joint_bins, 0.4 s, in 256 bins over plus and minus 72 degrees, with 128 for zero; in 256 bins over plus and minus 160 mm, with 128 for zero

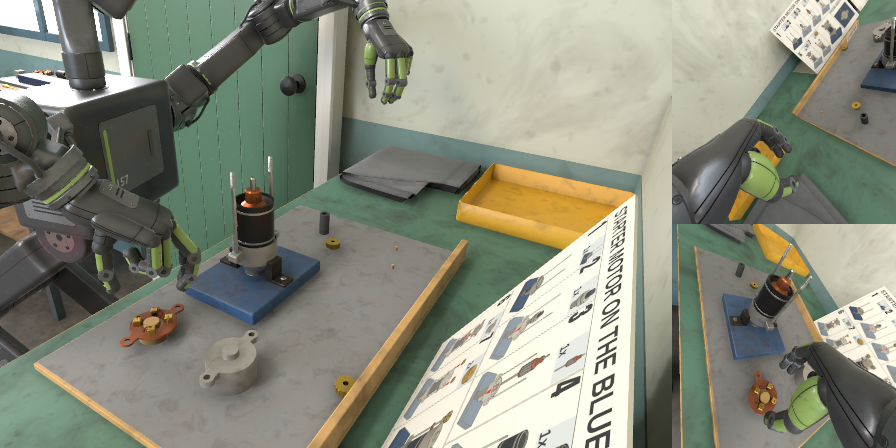R joints 92 93 -63 127 103 -77 8, 349 -326 96, 0 -1 -100, 87 49 0, 64, tips 15 7 124, 24 86 125, 6 86 126, -10 40 66, -21 39 60. L joints -41 139 62 76 129 -69 -10, 528 209 240, 0 0 -100, -76 65 0, 33, tips 15 -23 125, 24 -70 125, 6 -71 125, -10 -40 66, -22 -39 59. Torso joints 255. Base. Camera 678 -728 427, -21 87 -46, 96 26 5

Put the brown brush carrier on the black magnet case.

124 132 124 131 125 136 125 170 128 128 128 128 128 128 128 128 128 128 128 128 128 128 128 128 128 128 128 128 128 128 86 128 128 128 128 128 128 128 128 128 128 128 128 128 128 128 128 128 128 128
